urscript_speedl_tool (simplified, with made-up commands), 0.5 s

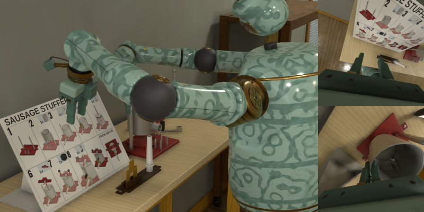R -106 577 1711, 4 99 -11, 87 2 49, 4. L -220 433 1242, -17 94 29, 44 -19 88, 40. Base. Camera 727, 0 31 95, 100 0 0

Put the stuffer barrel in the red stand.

right: speedl(in_tool([-0.003, 0.002, 0.018, -0.05, 0.00, 0.01]), a=5)
right: rq_move(255)
left: speedl(in_tool([0.000, 0.000, 0.000, 0.00, 0.00, 0.00]), a=5)
left: rq_move(162)
set_base([0.000, 0.000, 0.000])
